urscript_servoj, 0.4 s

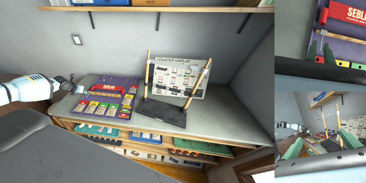R joints -4 46 29 109 146 -69 106, 362 -366 293, 40 90 18, 91 -40 -1, 101. L joints 88 81 -102 84 75 -34 -154, 489 614 68, 53 12 -84, 21 -98 0, 20. Torso joints 503. Base. Head 21 42. Camera 111 30 585, 69 26 -67, 35 -94 0
servoj([-0.0744, 0.8099, 0.5048, 1.8965, 2.5456, -1.2039, 1.8471]) # right
rq_move(21) # right
servoj([1.5358, 1.4061, -1.7733, 1.4615, 1.3108, -0.5946, -2.6900]) # left
rq_move(209) # left
set_torso([0.503])
set_base([0.000, 0.000, 0.0000])
set_head([0.3619, 0.7338])

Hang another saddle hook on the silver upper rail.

servoj([1.4885, 1.3395, -1.7821, 1.3839, 1.3182, -0.5340, -2.6818]) # left
set_base([0.000, 0.000, -0.0003])
